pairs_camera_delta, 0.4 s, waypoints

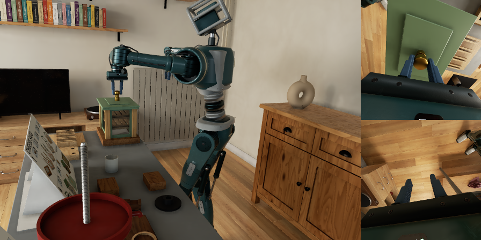R -102 -334 2247, -6 96 27, 46 27 -84, 44. L -367 -160 1648, -6 96 27, -90 7 -44, 33. Base. Camera 593, 6 -96 -27

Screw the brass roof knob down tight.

R: position x=+0 y=+0 z=+0 | L: position x=+0 y=+0 z=+1 rotation rx=-0.1 ry=+2.3 rz=+0.6 grip=-33 | base forward=+0 left=+0 turn_left=+0.0
